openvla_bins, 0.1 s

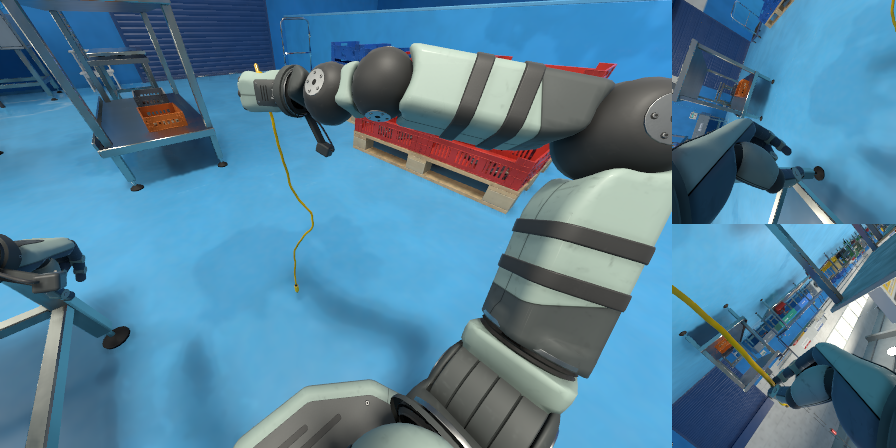R -135 -241 419, -19 -56 80, -98 11 -16, 0, tips 11 30 105, 14 45 106, 6 38 53, -9 36 47. L -411 95 350, -20 77 61, 27 64 -72, 11, tips 13 -23 104, 13 -56 105, 6 -36 63, -8 -34 56. Base. Head -35 41. Camera 779, 0 -75 -66

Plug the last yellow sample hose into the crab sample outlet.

128 128 128 128 128 128 0 128 128 128 128 128 128 128 128 128 128 128 128 128 128 128 128 128 128 35 128 128 128 128 128 128 128 128 128 128 128 128 128 128 128 128 128
